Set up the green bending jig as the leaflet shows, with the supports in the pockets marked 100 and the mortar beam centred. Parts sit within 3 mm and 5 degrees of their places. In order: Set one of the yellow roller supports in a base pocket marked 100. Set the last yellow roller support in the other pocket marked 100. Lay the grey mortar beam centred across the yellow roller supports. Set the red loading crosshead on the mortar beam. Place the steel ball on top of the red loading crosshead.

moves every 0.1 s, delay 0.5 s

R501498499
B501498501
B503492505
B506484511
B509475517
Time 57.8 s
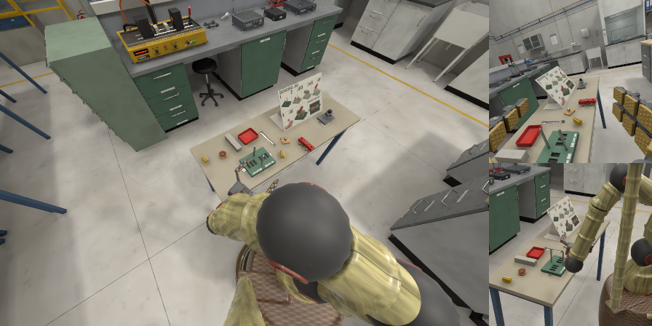C558 R520650336561507579576523439132e519552260

B512467522
B515459526
B517452530
B520447535
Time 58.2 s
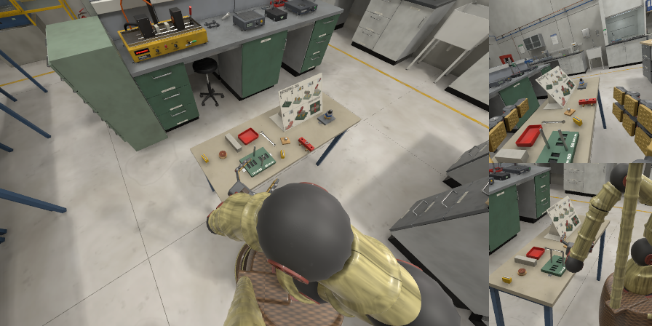C558 R521650336561507579576523439132e520552260

B522442538
B524438541
B525434543
B526432545
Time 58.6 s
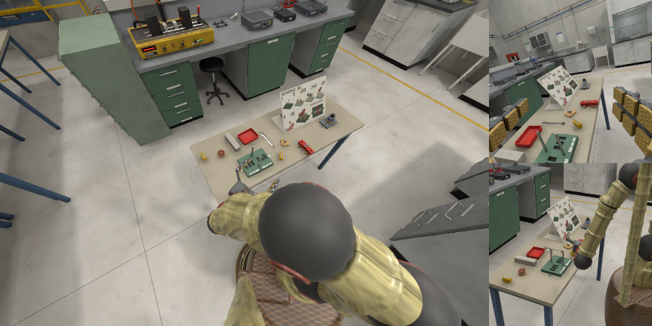C558 R521650336561507579576523439132e520552260

R501499499 B527431545
B527431545
B526432545
B525434544
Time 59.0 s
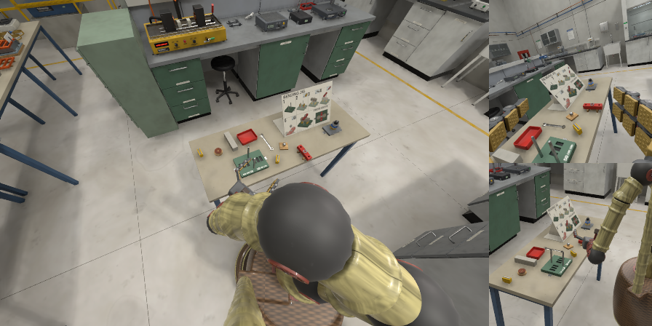C558 R520650336561507579576523439132e519552260

B524437541
B522441538
B520446535
B518452532
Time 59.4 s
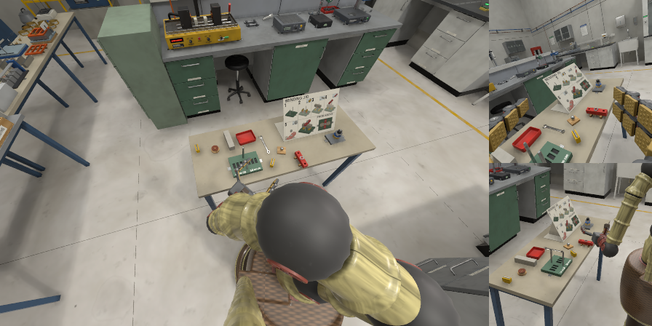C558 R519650336561507579576523439132e518552260

B516459527
B513466522
B509474517
B506482512
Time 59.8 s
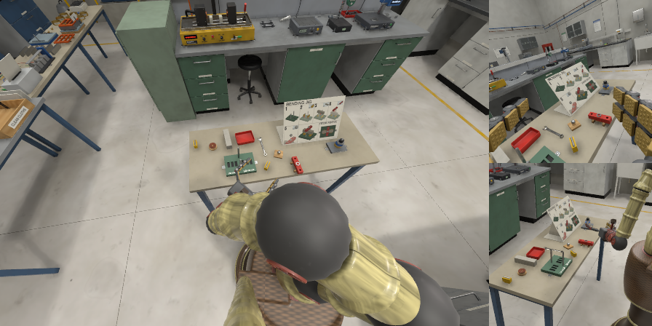C558 R519650336561507579576523439132e517552260

B503490506
hold
hold
hold
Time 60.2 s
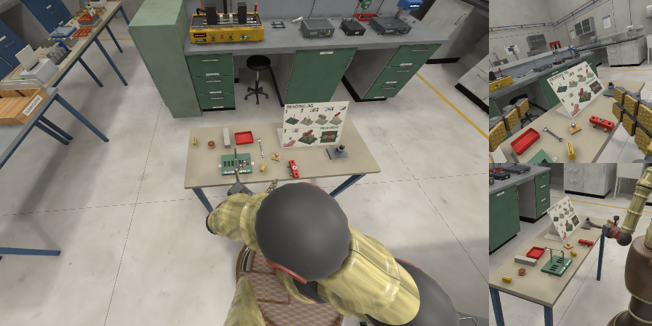C559 R519650335561507579576523439132e517552260

R502500499
R503505499e500507500
R502511499e500514500
R501518499e499520500
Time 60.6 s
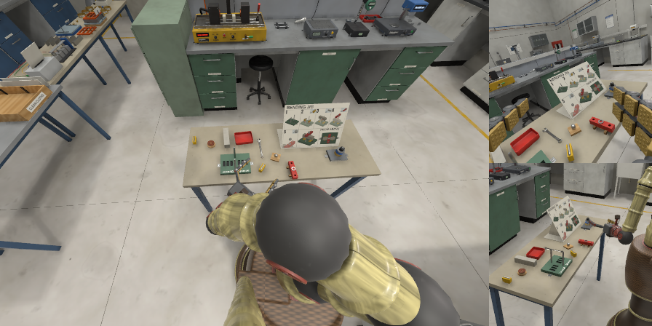C558 R519650336561507579576523439132e518552260

R501522499e496523502
R501525499e495525503
R501524499e496525502
R501522498e498523501
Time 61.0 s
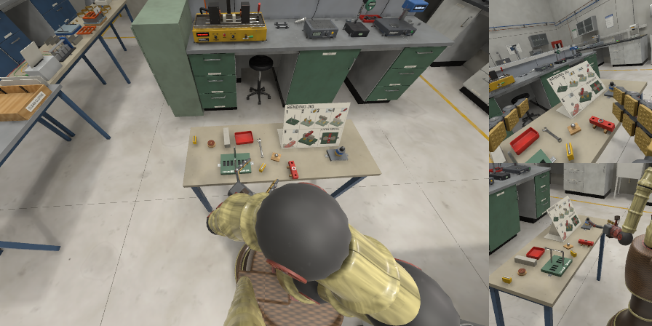C558 R520651336561507579576523439132e518552260

R501520498e499522500
R501519499e499522500
R501520499e499522501
R501520499e498522501
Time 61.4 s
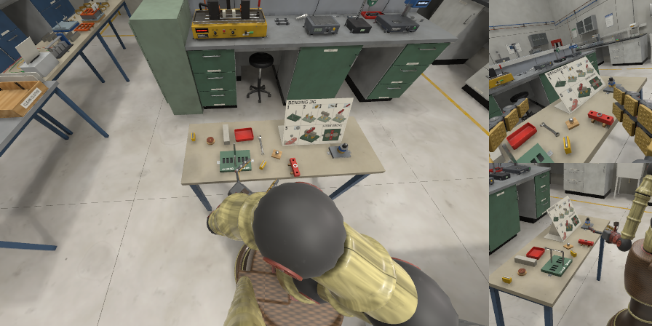C558 R520652336561507579576523439132e517553261

R501519499e499521500
R501518499e500520500
R501519499e499521500
R501519499e499521500
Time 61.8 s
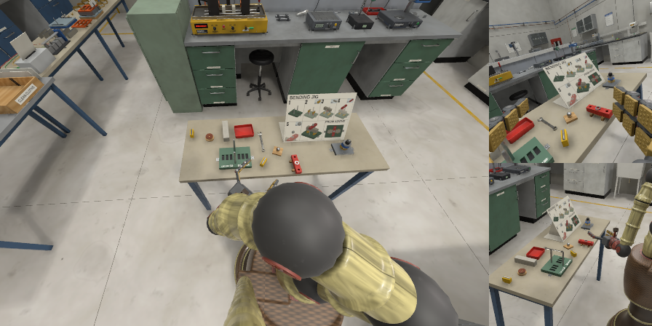C558 R520652336561507579576523439132e517553261

R501519499e499521500
R501518499e499520500
R501515499e501518499
R501509499e504515497
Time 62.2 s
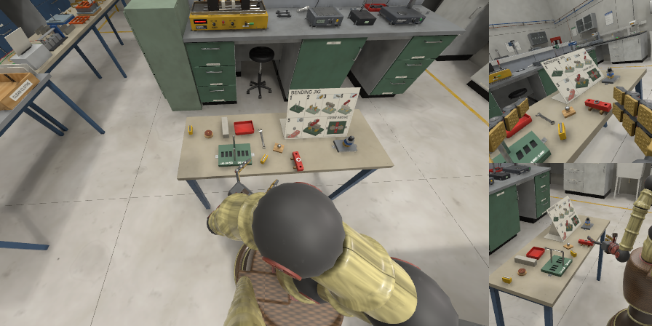C558 R520652336561507579576523439132e517553261

R501503498e503508499
Re500503500
hold
hold
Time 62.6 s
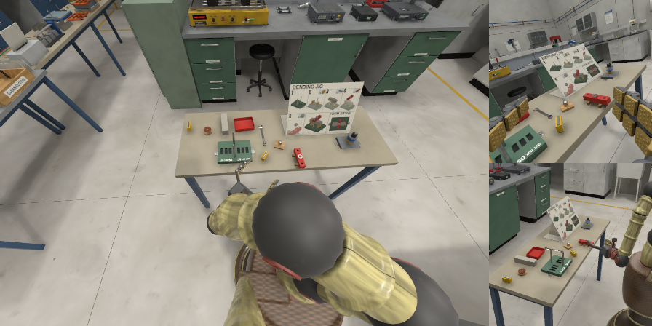C558 R520652336561507579576523439132e518553261

hold
R502501504498499501460
R502503509496499501460
R504507518492498502460
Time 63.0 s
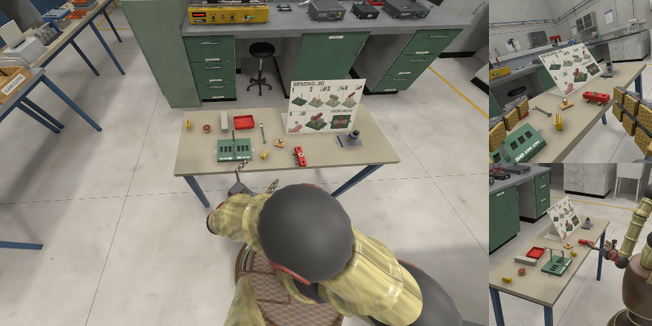C558 R520650336561507579576523439132e519552260

R505511526488497504500
R507515534485496505460
R507517539483495505460
R507517541482494505460
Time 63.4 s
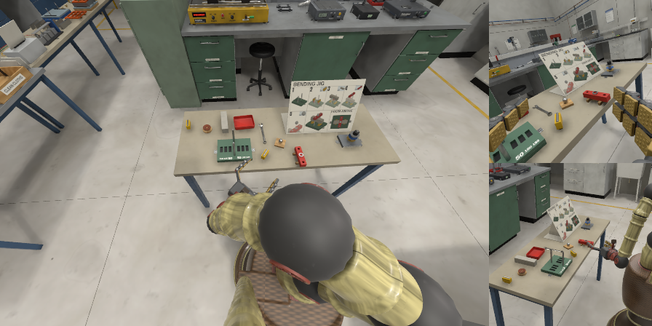C558 R520651338560510579576522439132e520552260

R506517541481494506460
R506517539482494506460
R506516538483493505463
R505513533486493504500
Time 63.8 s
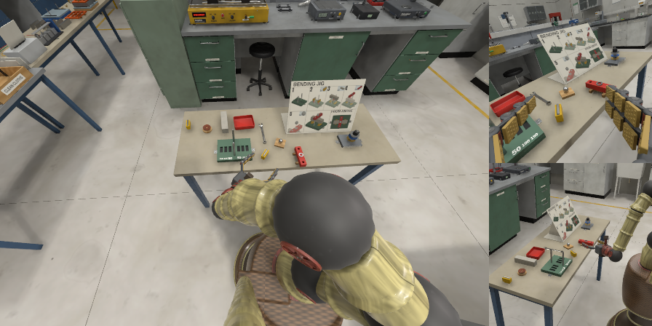C558 R522658351556528578578514439105e525549264

R505511526488495503500
R503510517492497503500
R503510510496498502500
R503511505
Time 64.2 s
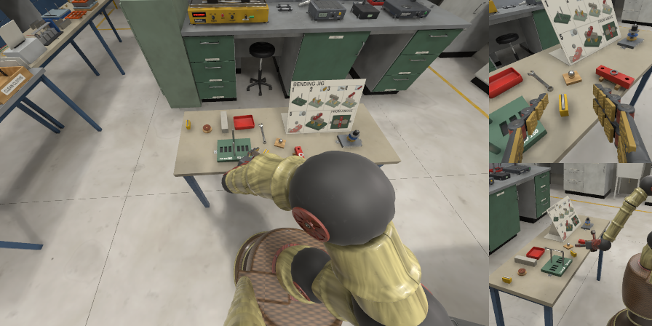C559 R525665368547551572582504444068e530546270

R503510503500499500500
hold
R501501499
hold
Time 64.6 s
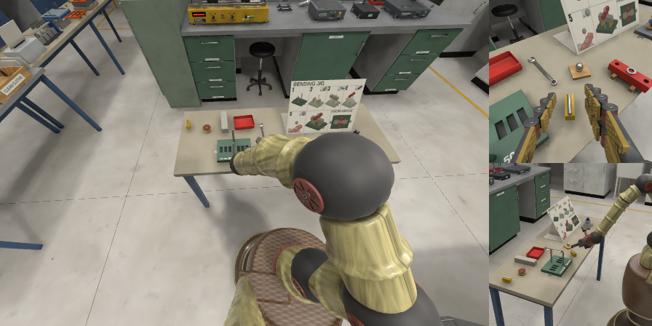C559 R526670376542561567585500447049e530545275

hold
R501499499
hold
R502498499
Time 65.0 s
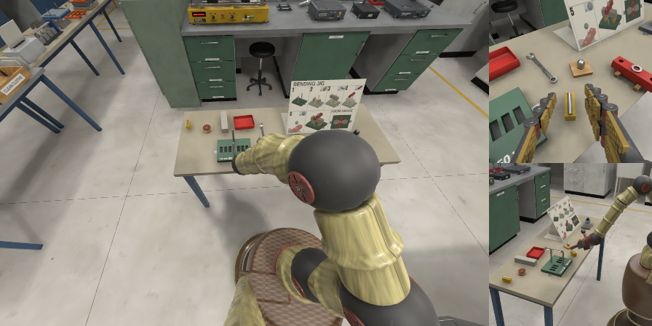C559 R527673377541561568586500448049e530547277

hold
hold
R501498498
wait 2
R501503501
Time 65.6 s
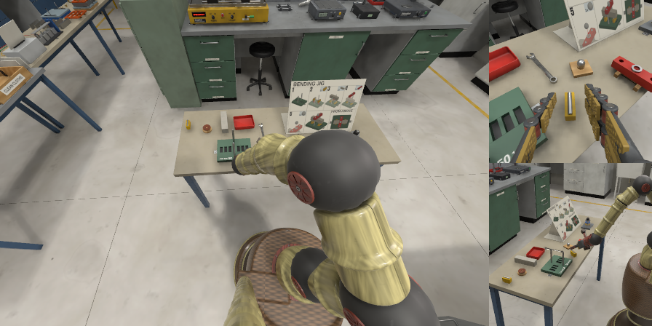C559 R527673377541561568586500448049e530547277

R501508503
R502515505
R502519506500500501484
R503519506
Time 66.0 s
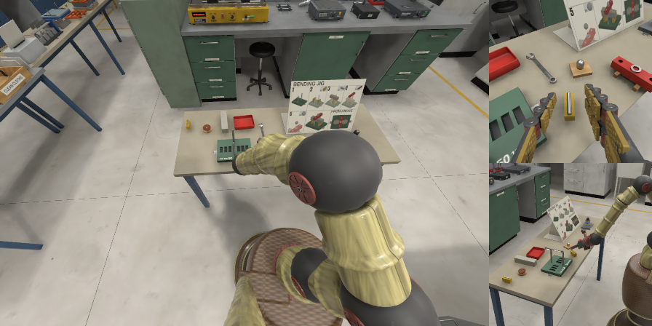C559 R527673377541561568586500448049e530547277

R503516504
R503511502
R503508500
hold
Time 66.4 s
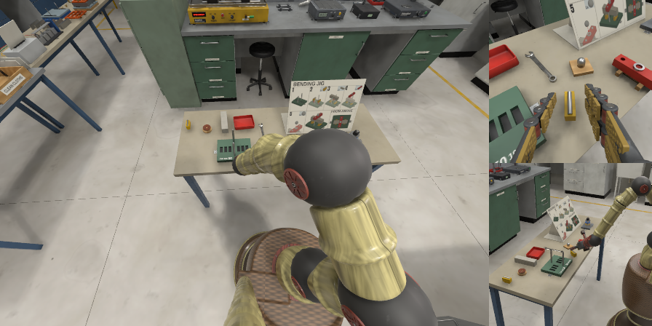C559 R527678379541561568585500448049e528551282

R501500500
hold
R500499499500500500476
hold
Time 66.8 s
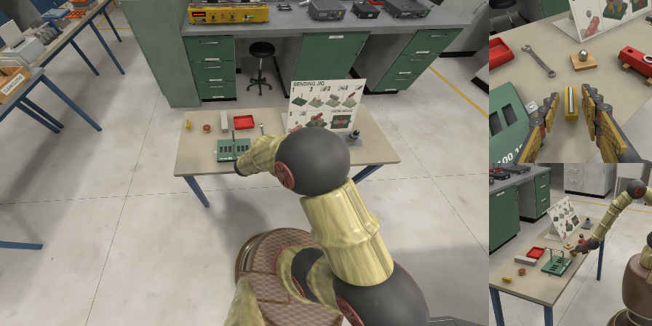C559 R528685381541562567585500448033e527554285

hold
R501498499
hold
hold
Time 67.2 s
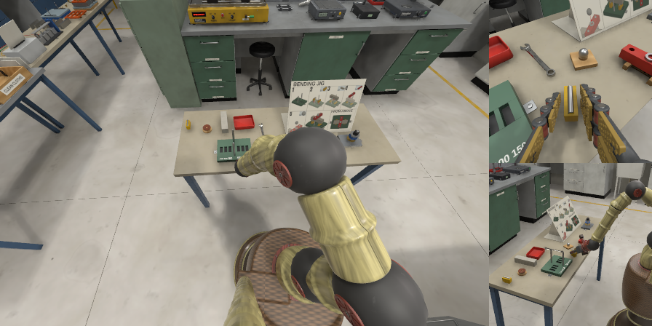C559 R528686381541561568586500448033e527555286

hold
hold
hold
hold
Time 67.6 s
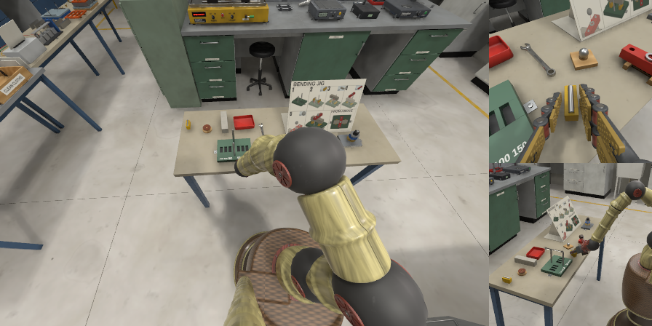C559 R528686381541561568586500448024e527555286

hold
hold
R500491499500499500500
R498483500500498500500
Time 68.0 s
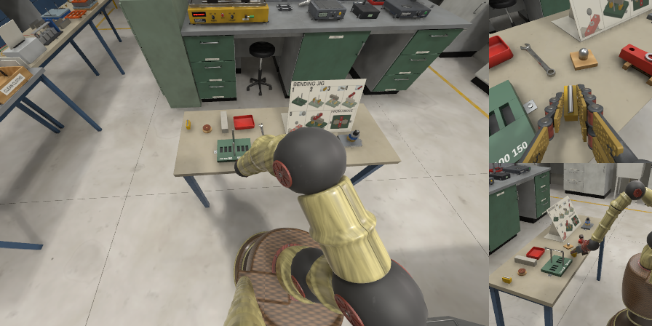C559 R528686381541561568586500448021e527555286

R490473503501494500500
R482470506500489500500
R473475509500485500500
R469484511500482500500
R466491511500480500500
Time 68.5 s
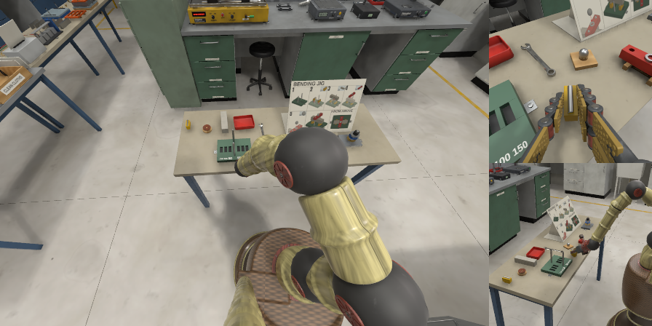C559 R528683381540562568586500450021e528553284

R466493511500480500500
R467493511500480500500
R470493510500481500500
R475495507500484500500
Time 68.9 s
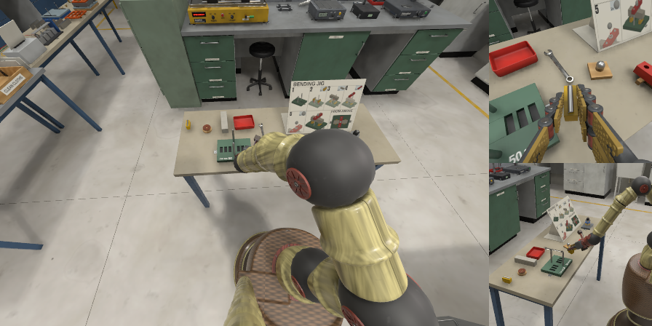C559 R517674385526562574594500467021e530548278

R480496506501488500500
R488502503501493500500
R495506501500496501500
R499509499
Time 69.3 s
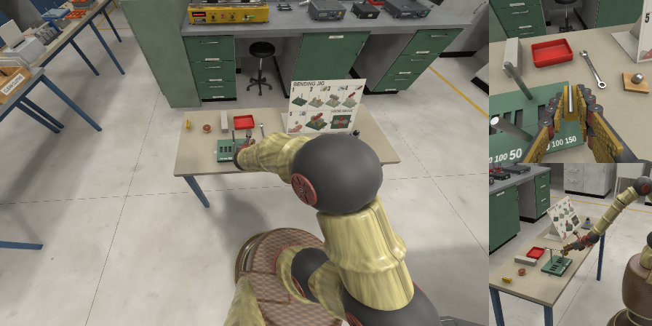C559 R504672389505562578600499494021e532549277

R500507499
R501504499
R501500499501500500500
hold
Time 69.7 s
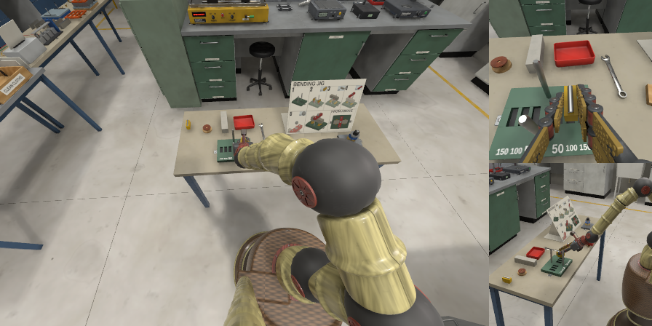C559 R498674391496562578600499506021e532552277

hold
hold
hold
hold
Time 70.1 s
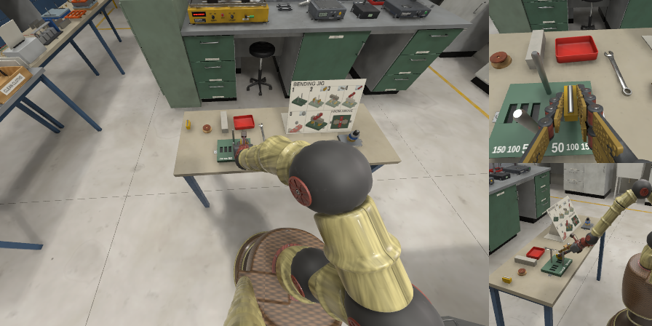C559 R498677391495562578600499507021e532554278

R501496499
hold
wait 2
R500498499
R500500499
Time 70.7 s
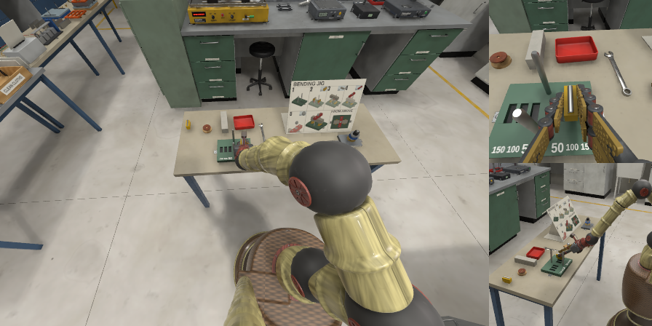C559 R498676391495562579600499507021e532554278

R501501499
R501502499
R501502499
R501502498
R501502498
R501502499
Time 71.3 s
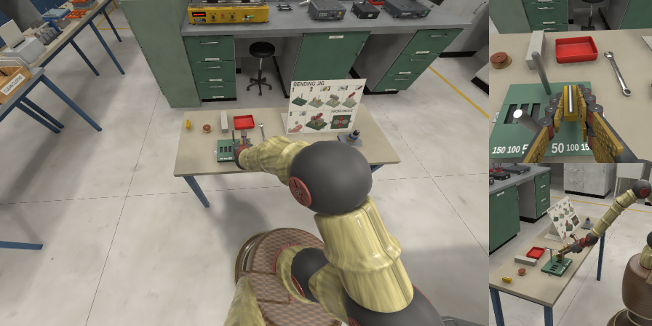C559 R497677392495562579600499507021e532554278

R501503499
R501502499
R501501499
R501501499
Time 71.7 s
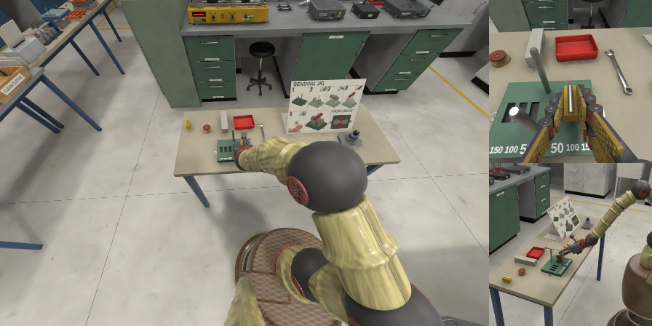C559 R497679391495562579600499507021e531555279

R501502499
R501503499
R501502499
hold
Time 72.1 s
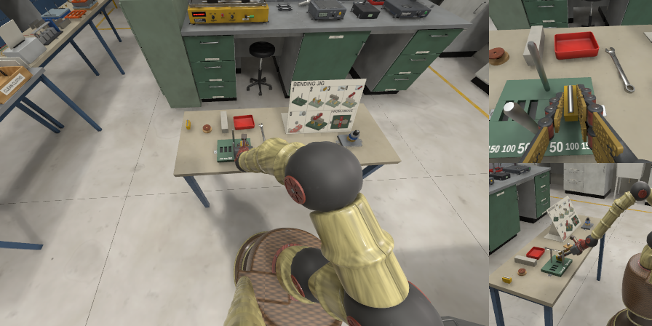C559 R497681392495562579600499507021e531556279

R501500499
hold
hold
R501498499500500500500
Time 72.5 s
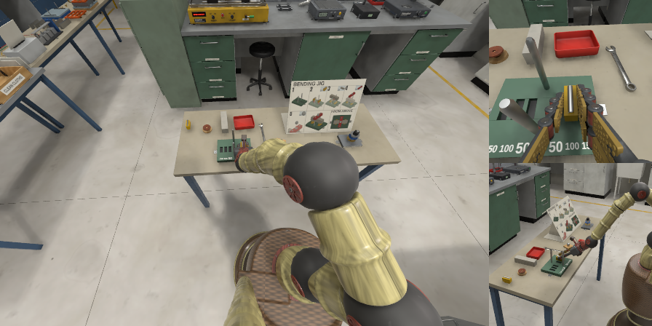C559 R498682392495561579600499507021e531558280

hold
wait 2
R501497499
hold
hold
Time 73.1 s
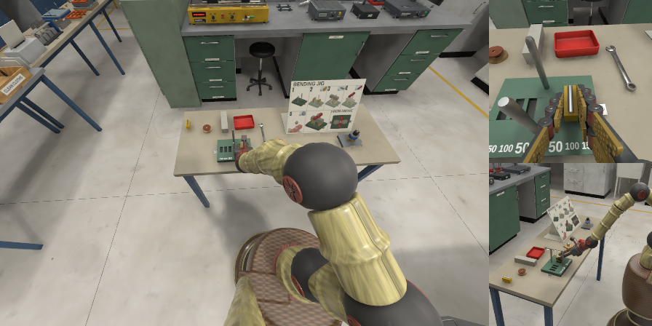C559 R498682392495561579600499507021e531558280

hold
R501498499500500500510
hold
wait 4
R501497498
